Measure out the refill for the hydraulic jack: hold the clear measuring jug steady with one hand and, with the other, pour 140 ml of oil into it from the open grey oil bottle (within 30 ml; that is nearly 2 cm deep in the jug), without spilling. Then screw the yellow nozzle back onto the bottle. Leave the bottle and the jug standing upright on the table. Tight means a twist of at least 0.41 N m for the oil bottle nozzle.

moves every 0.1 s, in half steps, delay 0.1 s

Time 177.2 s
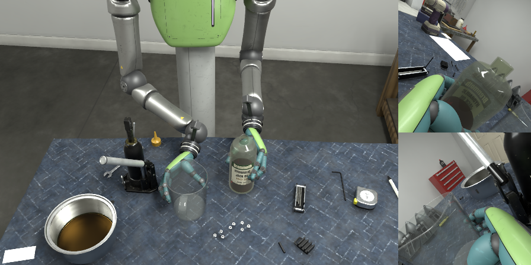C544 R488740435532531411406499466096t514480619i520596625m504593626r487591622l472589609e437721547 L529730451436534431427500568076t515495624i521397625m504412625r487408621l472407608e547721586

Rt500508502i500490502m500491500r500498500 L500486500497504494500t502470497i499511503m500507500r500502500
L500468498494506489500t502463494i499516503m500509499r500503500l500501500
L496452491488508482500t504463494
L493448483488510478500i500513503m501510499r500504500l500499500
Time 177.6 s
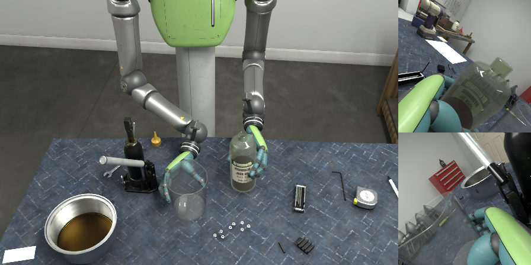C544 R488740435532531411406499466096t515481620i521596626m504594626r487591621l472589609e437721547 L529726451436536432429507571071t514492624i520402626m504411625r487407621l472408608e549721586

L486454470485512474500i500508502m501511499r501506501
L481464457482514471500
L478472449482514471500t503466494i500514503r500505501
L477476447484514471500
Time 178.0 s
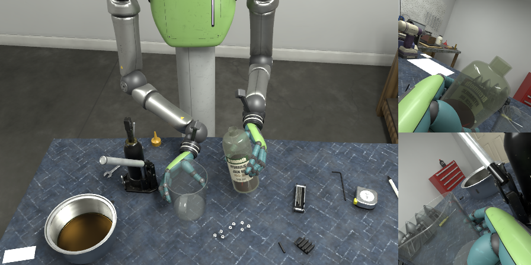C544 R488740435532531411406499466096t515481620i521596626m504594626r487591622l472589609e437721547 L525718444437541434440529575073t515492624i520398625m504412625r488408622l472406608e556722578

L475476446484514471500
L475476446484514471500
L476476448484514471500
L476476448482514471500
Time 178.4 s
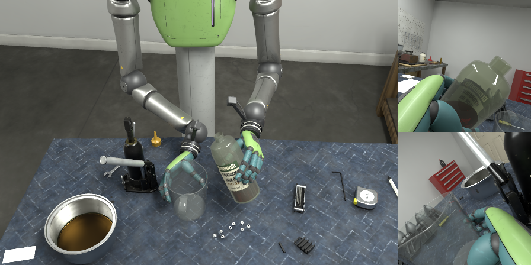C544 R488740435532531411406499466096t515481620i521596626m504594626r487591622l472589609e437721547 L520713432440546435456549576071t516492624i520400626m504412625r487408622l472406608e563722563

L476480450482514471500
L477482454484514472500
L479486457484514472500
L484490462484514472500t500465494i501511502m500510499
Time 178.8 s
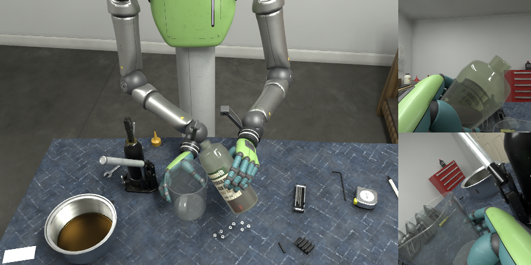C544 R488740435532531411406499466096t515481620i521596626m504594626r487591622l472589609e437721547 L514709421443551435477566572071t516492624i520400626m504412625r487408622l472406608e570719547

L486496468484514472500
L486498472484512472500
L487500476485512474500
L489502476485512474500
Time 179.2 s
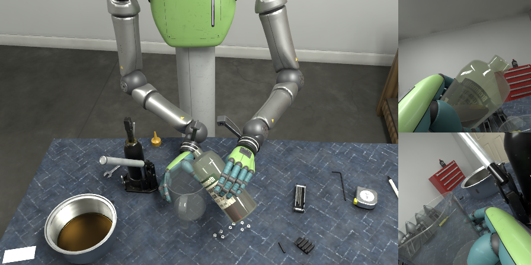C544 R488740435532531411406499466096t515481620i521596626m504594626r487591622l472589609e437721547 L511709414448554434498576565070t516492624i520403626m504412625r487408622l472406608e576713536

L489502476485512474500
L490502478485512476500
L490502480488512478500t499466494i501507502r501505500
L492502481488510478500
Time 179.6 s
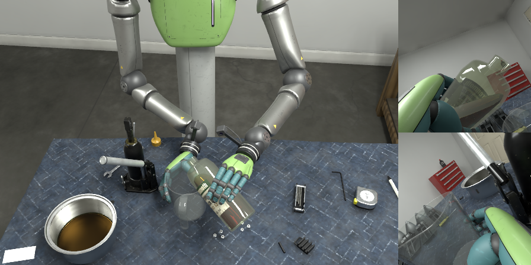C544 R488740435532531411406499466096t515481620i521596626m504594626r487591622l472589609e437721547 L509710408451556433518581555070t516492624i520403626m504412625r487408622l472406608e580708527

L493500485490508482500
L494500489493506487500
L497498493497504493500
Lt502461492i499520503m500512498r500504500l500504502
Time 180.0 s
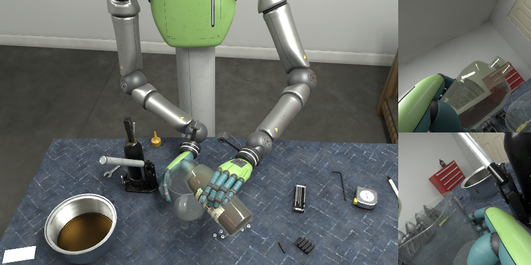C544 R488740435532531411406499466096t515481620i521596626m504594626r487591622l472589609e437721547 L507711405454557432530582549073t515493624i521398625m504412625r488408622l472406608e582703521

hold
Li499518502m500513498l500501500
Lt502461492i500514501l500502501
hold
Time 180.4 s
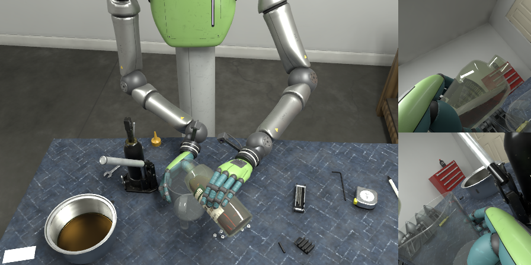C544 R488740435532531411406499466096t515481620i521596626m504594626r487591622l472589609e437721547 L507710405454558432531582549068t517492624i520407627m504412625r488409622l472410609e583702520

hold
hold
hold
hold
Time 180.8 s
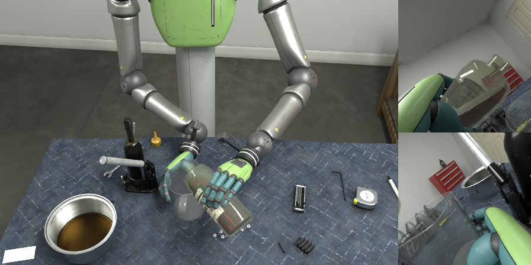C544 R488740435532531411406499466096t515481620i521596626m504594626r487591622l472589609e437721547 L507710405454558432531582549067t518492624i520408627m504412625r488409622l472410609e583702520

L500498500498500498500
hold
hold
hold
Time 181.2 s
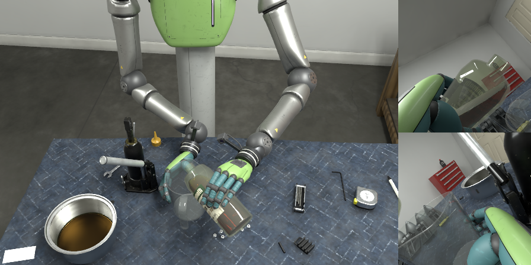C544 R488740435532531411406499466096t515481620i521596626m504594626r487591622l472589609e437721547 L507711405455557432531582548067t518492624i520408627m504412625r488409622l472410609e582702520

hold
hold
hold
hold
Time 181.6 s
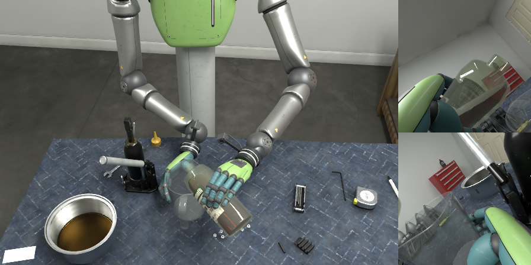C544 R488740435532531411406499466096t515481620i521596626m504594626r487591622l472589609e437721547 L507710405455557432531582548067t518492624i520408627m504412625r488409622l472410609e582702520

hold
hold
L504494499493502495500
L508490498487504488500
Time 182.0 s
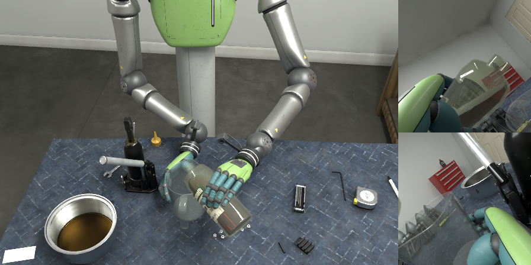C544 R488740435532531411406499466096t515481620i521596626m504594626r487591622l472589609e437721547 L507710405455557431531582547067t518492624i520408627m504412625r488409622l472410609e582702520

L508488498485502487500
L504486499483500487500
L500488500483500487500
L502488500485500487500
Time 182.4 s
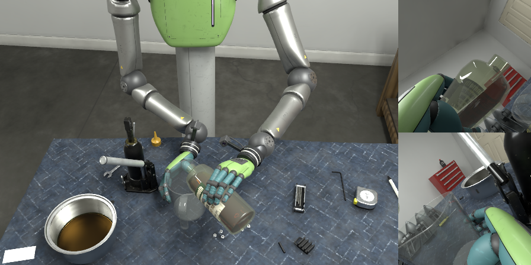C544 R488740435532531411406499466096t515481620i521596626m504594626r487591622l472589609e437721547 L509708404459553425540584537067t518492624i520408627m504412625r488409622l472410609e582703521

L500490500490500490500
L500492500493500495500
L500494500495500497500
L500496502
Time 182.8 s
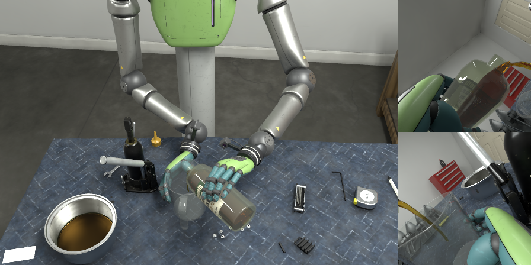C544 R488740435532531411406499466096t515481620i521596626m504594626r487591622l472589609e437721547 L509706404462549422545584531067t518492624i520408627m504412625r488409622l472410609e582703521

hold
L500496500500500498500
hold
hold
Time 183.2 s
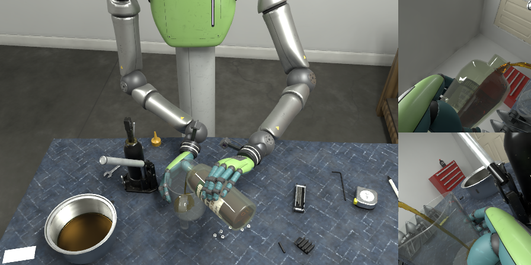C544 R488740435532531411406499466096t515481620i521596626m504594626r487591622l472589609e437721547 L509706404463549421546583530067t518492624i520408627m504412625r488409622l472410609e582703521

hold
L500498502498500500500
hold
hold
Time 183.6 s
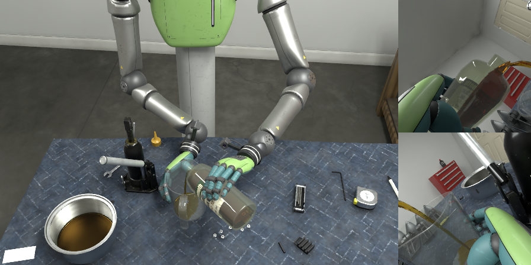C544 R488740435532531411406499466096t515481620i521596626m504594626r487591622l472589609e437721547 L509705404463548421546584530067t518492624i520408627m504412625r488409622l472410609e582703521

L500498500
hold
hold
hold
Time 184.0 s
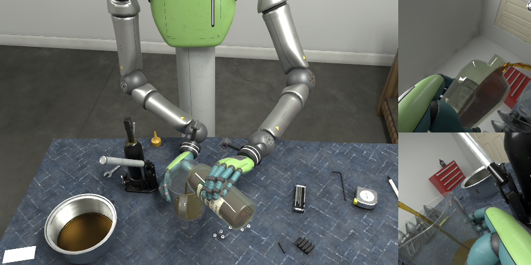C544 R488740435532531411406499466096t515481620i521596626m504594626r487591622l472589609e437721547 L509705404463548421546584530067t518492624i520408627m504412625r488409622l472410609e581704521

hold
hold
hold
hold
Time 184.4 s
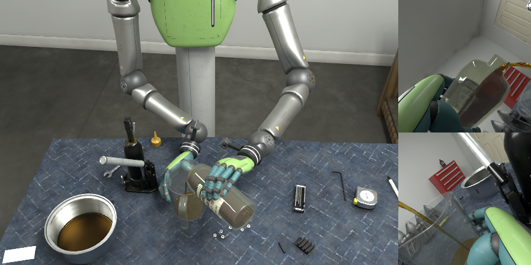C544 R488740435532531411406499466096t515481620i521596626m504594626r487591622l472589609e437721547 L509705404463548421546584530067t518492624i520408627m504412625r488409622l472410609e581704521

hold
hold
hold
hold
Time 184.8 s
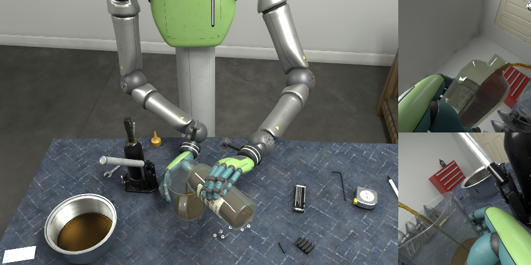C544 R488740435532531411406499466096t515481620i521596626m504594626r487591622l472589609e437721547 L509705404463548421546584530067t518492624i520408627m504412625r488409622l472410609e581704521

hold
L500498500500500498500
hold
hold
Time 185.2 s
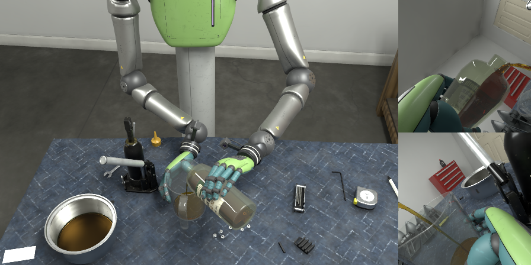C544 R488740435532531411406499466096t515481620i521596626m504594626r487591622l472589609e437721547 L509705404463548420547583529067t518492624i520408627m504412625r488409622l472410609e581703521

hold
hold
hold
hold
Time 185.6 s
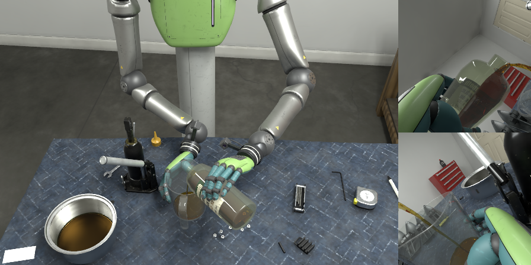C544 R488740435532531411406499466096t515481620i521596626m504594626r487591622l472589609e437721547 L509705404463548420547583529067t518492624i520408627m504412625r488409622l472410609e582703521

hold
hold
hold
hold
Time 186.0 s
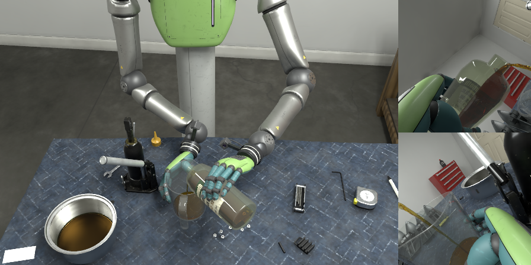C544 R488740435532531411406499466096t515481620i521596626m504594626r487591622l472589609e437721547 L509705404463548420547583529067t518492624i520408627m504412625r488409622l472410609e582703521

hold
hold
hold
hold
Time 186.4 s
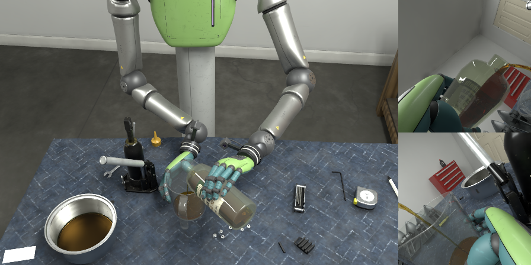C544 R488740435532531411406499466096t515481620i521596626m504594626r487591622l472589609e437721547 L509705404463548420547583529067t518492624i520408627m504412625r488409622l472410609e582703521

hold
L500496500
hold
L500498502498500498500
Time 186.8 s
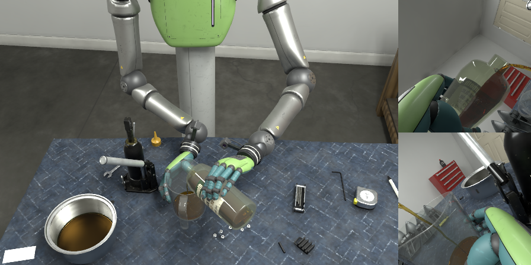C544 R488740435532531411406499466096t515481620i521596626m504594626r487591622l472589609e437721547 L509705404463548420547583529067t518492624i520408627m504412625r488409622l472410609e582703521

L500498502
hold
hold
hold
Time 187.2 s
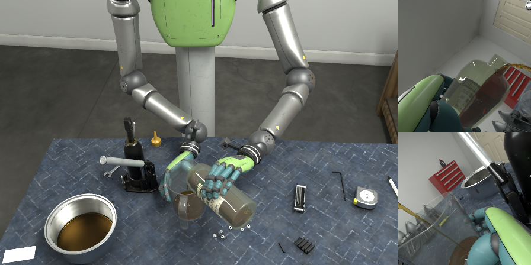C544 R488740435532531411406499466096t515481620i521596626m504594626r487591622l472589609e437721547 L509705404464548420547583528067t518492624i520408627m504412625r488409622l472410609e581704521

hold
hold
hold
hold
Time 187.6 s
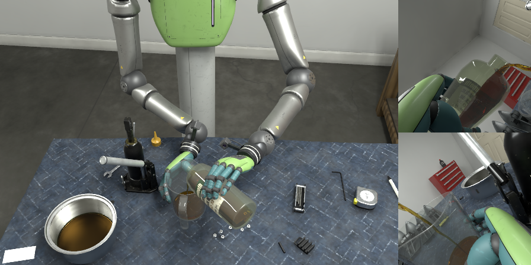C544 R488740435532531411406499466096t515481620i521596626m504594626r487591622l472589609e437721547 L509705404464548420547583528067t518492624i520408627m504412625r488409622l472410609e581704521

hold
hold
hold
L500500500502500502500
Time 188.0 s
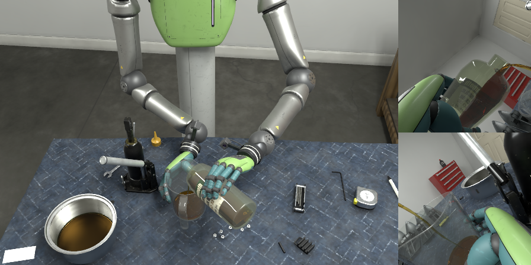C544 R488740435532531411406499466096t515481620i521596626m504594626r487591622l472589609e437721547 L509705404464548420547583528067t518492624i520408627m504412625r488409622l472410609e581704521

L500506500507500507500
L500514500514500511500
L498518502522500516500
L498518502527500521500
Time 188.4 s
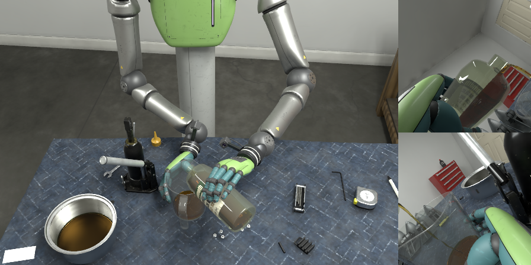C544 R488740435532531411406499466096t515481620i521596626m504594626r487591622l472589609e437721547 L509707404461551424542584535067t518492624i520408627m504412625r488409622l472410609e582703521

L499516504527500523500
L497514505527500521500
L497512505522500516500t500461492i501512501m500514498r500504500
L497508505514500511500
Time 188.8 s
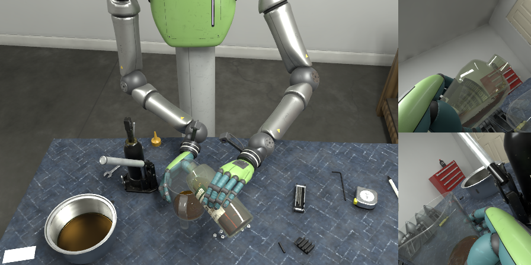C544 R488740435532531411406499466096t515481620i521596626m504594626r487591622l472589609e437721547 L508711405451558435528581551067t518492624i520408627m504412625r488409622l472410609e584701520

hold
hold
L500498500500500500500
hold
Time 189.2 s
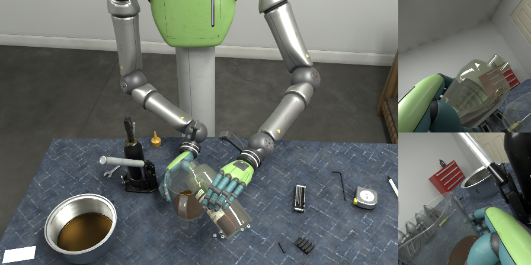C544 R488740435532531411406499466096t515481620i521596626m504594626r487591622l472589609e437721547 L507712406449559438525580555066t518492624i520409627m504412625r487409622l472410609e584701519

hold
hold
hold
hold
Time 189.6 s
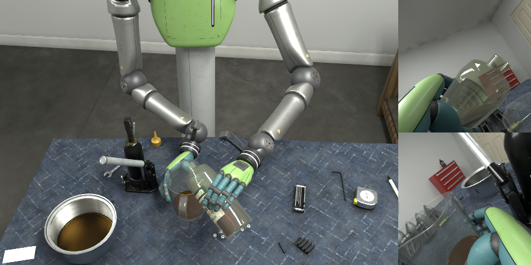C544 R488740435532531411406499466096t515481620i521596626m504594626r487591622l472589609e437721547 L507712406449559438525579555066t518492624i520409627m504412625r487409622l472410609e584701519

hold
hold
hold
hold
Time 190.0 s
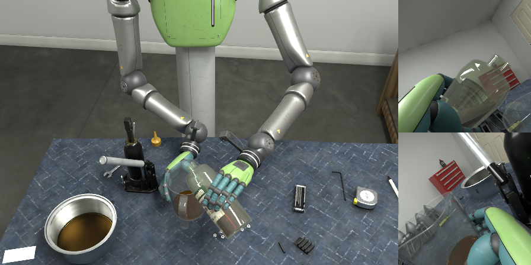C544 R488740435532531411406499466096t515481620i521596626m504594626r487591622l472589609e437721547 L507712406449559438525580555066t518492624i520409627m504412625r487409622l472410609e584701519

Rt499506502i501492501m500493500
Rt500502500i500497500m500498500r500499500
Rt500499500i500501500m500501500r500501500
Rt500499499m500501500r500502500l500502500
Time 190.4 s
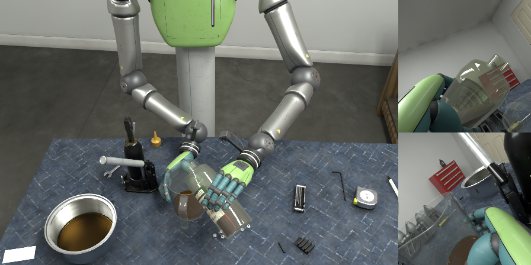C544 R488740435532531411406499466096t515480619i521597625m504594626r487591622l472589609e437721547 L507712406449559438525580555066t518492624i520409627m504412625r487409622l472410609e584701519

Rt501499499i500502500m500502500r500503500l501500500
Rt501498498i500502500m500502500r500503500l500502499
Rt501496497i500506499m500507500r500507500l500506498
Rt501490493i500517493m500518495r500514498l499515494
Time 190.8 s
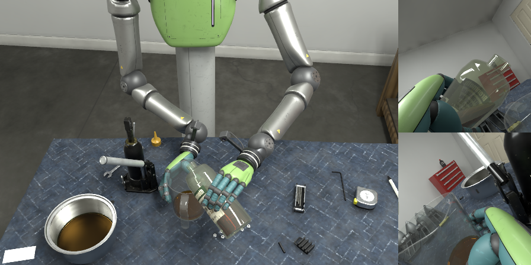C544 R488740435532531411406499466096t515477617i521600625m504597626r487594622l472591608e437721547 L507712406449559438525580555066t518492624i520409627m504412625r487409622l472410609e584701519

Rt497487489i500515492m500523490r500522493l500521487
Rt500490491i500521486m500524485r500527486l498525480
Ri500517487m500514490r501519488
Rm500510492
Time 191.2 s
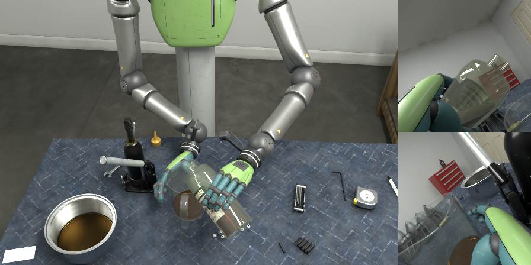C544 R488740435532531411406500466096t514464607i521621614m504623614r487622612l472615594e437721547 L507712406449559438525580555066t518492624i520409627m504412625r487409622l472410609e584701519

Rr500506495
Rl499504496
R503498504 L502498502
R510498518500504500500l499504496 L507498505503496506500
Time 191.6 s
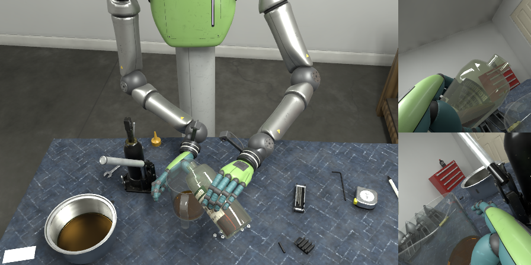C544 R488740435532531411406500466096t516463606i521629607m504630609r487630605l470621588e437721547 L507712406449559438525580555066t518492624i520409627m504412625r487409622l472410609e584701519

R519496535500510500500l499503496 L513496506506492511500
R526490548500512500500 L518496511507490517500
R527484556500510500500 L525494511510486520500
R520470561e507506537 L529496515513484524500
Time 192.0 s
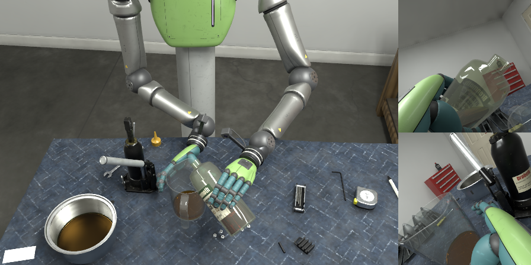C544 R492738443526531409404500472096t516463606i521629607m504630608r487630605l469625584e441722551 L511712407447557438513578560066t518492624i520409627m504412625r487409622l472410609e584704523

R511456565500498500500t499501501l500500501e486506542 L531496514513484526500
R504442571500490500500i500499501m500499501e469506549 L531496514516482528500
R498436572502484502500t500503503i500497503m500497503r500497502l501498503e459504551 L531494514516482528500
R491442569510482508500t500508507i500492507m500495504r500492507l502495506e452500548 L532496516514482528500
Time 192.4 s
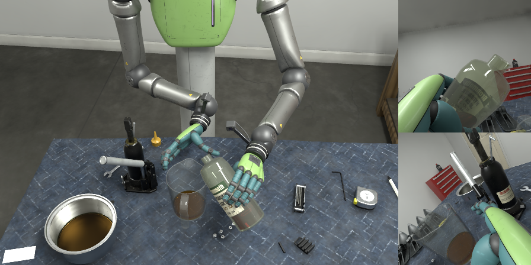C544 R494728458530532410405500469096t515464607i521629608m504630609r487630605l469624585e439723560 L517711410443553437490571569066t518492624i520409627m504412625r487409622l472410609e580710532

R484450566515480515500t500512509m500493506r500489510l502493507e451498542 L530498519514482528500e476524541
R479460561518480521500t500510508i500490508m500489509r500489509l502489510e454496535 L527500523514482528500e472524544
R477466558519480523500t500507505i500487509m500488509r500487508l501489509e457494529 L524502530513482526500e463526550
R478470555521482522500t500504502i500487508m500487508r500486507l500490508e462494524 L518508541515484526500e453528560
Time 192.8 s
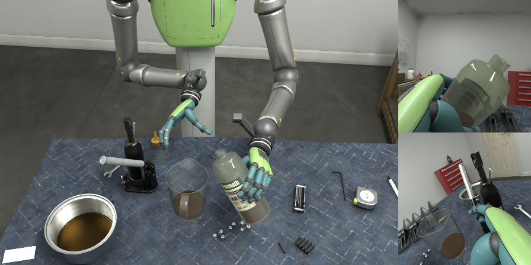C544 R490718473537546420411493455096t515476616i521619617m504620618r487618615l472614595e429723570 L524711415441547435466559573066t518492624i520409627m504412625r487409622l472410609e575716541

R481474549520484520500t500504502i500486507m500487506r500488505l500490507e468494514 L513510544515484526500e451526561
R487484529511490512500t500504502i500487504m500487503r500489503l500490506e470496492 L508508529509490517500
R496494509503496504500t500506504i500493503m500489502e471496469
Rt500508504m500496501r500495500l500496502e475496458 L500500500
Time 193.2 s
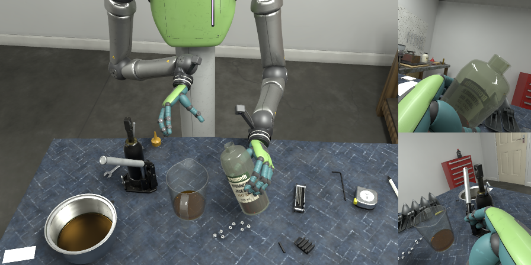C544 R487714482539559429417488445096t515482620i521601625m504603625r488602622l472601604e421722572 L526712422440544433451546574066t517492624i520409627m504412625r487409622l472410609e566720552

R492500510507494507500t500510504i500495500m500495500r500496500 L502504520503494507500
R480498522515488515500t500513503i500497500m500495500r500496500e467492490 L506510544510486518500
R471502528520482520500t500511501i500498499r500496500l500499501e453488481 L508516560513484526500
R469508520521480522500t500505500i500498499e444482464 L508518562516482528500
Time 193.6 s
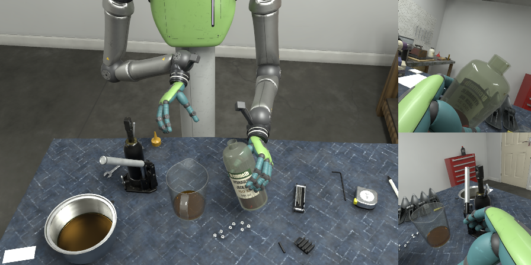C544 R484714485538567436422487439087t515495625i521597626m504596625r488597622l472599605e415721567 L527714428440542431443537573066t517492624i520409627m504412625r487409622l472410609e561722558

R469514516521482522500t500501500i500499500l501498501e443478456 L508518562516482528500
R469514516521482522500t500504501i500497501m500498500l501497501e446476455 L508518560514484528500
R469514518523482522500t500502500i500499500m501500500l500499501e459480476 L507526558513484526500e462494565
R469514516523482522500t500506500i500496500m500499500l500499500e468484492 L505532556512486522500e481492561
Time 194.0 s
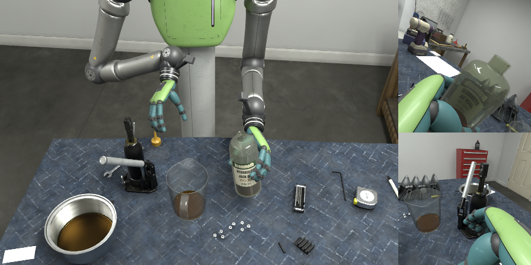C544 R477718490534582453434485426080t515500625i521595626m504594625r488595622l472596606e403716558 L529719441441537428428515567066t517492624i520409627m504412625r487408622l472410609e547723574

R471516516521482522500t500509500i500495500m500498500 L501540547509490515500e495492550
R471516516521482522500t500498500i500501500m499500500 L500546531505494507500t502461491i500512501e505494534
R471516516521482522500m500501500 L500544518e508496521
R471516518521482522500m500501500 L500532512e509498513
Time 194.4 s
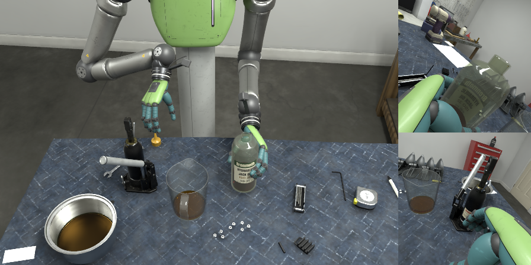C544 R470722494524593471448488416074t515503625i521593626m504594625r488595622l473592608e396712556 L530728450442535426422504563066t517491624i520409627m504412625r487408622l472409609e545721585

R471516518523482522500 L499520506500502500500
R472516516522482520500
R474516515520482520500
R476514515518484519500
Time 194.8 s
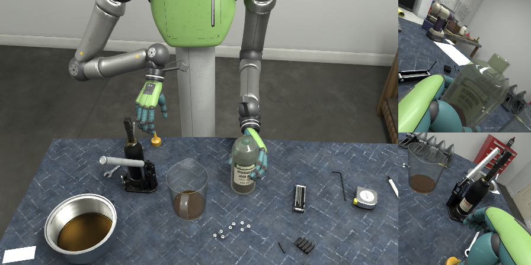C544 R463726498511599489462494408079t515499625i521594626m504594625r488595622l473592608e391709554 L530731451442535427423505563066t519491624i520408626m504412625r487408622l472409609e547721587

R480512512513488516500
R483510509511490512500
R489506506507494507500
hold
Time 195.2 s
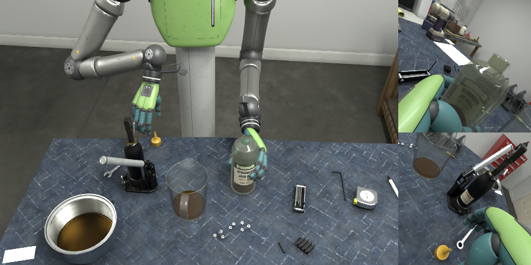C544 R459728501501600499471500404080t515499625i521594626m504594625r488595622l473592608e388707552 L530731451442535427423505564066t519490624i520408626m504412625r487408622l472409609e547721587

Lt499462492i501513501m500515498r500505500
R500500500500500500500
hold
Ri500501500m500498500
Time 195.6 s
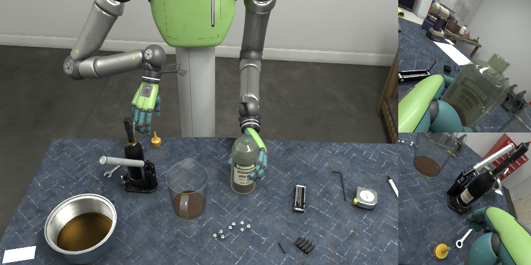C544 R459728502500600500471500404080t515499625i521594626m504594625r488595622l473592608e387706552 L530731451442535427423505564065t518491624i520409626m504412625r487408622l472409609e547721587

Rt500496500i498504500m500480495r500489499l499501500
Rt500492499i496508499m501460479r500466489l502478502
Rt500491499i495508499m502458461r502451466l506452486
Rt500492499m502472461r503460453l506451463
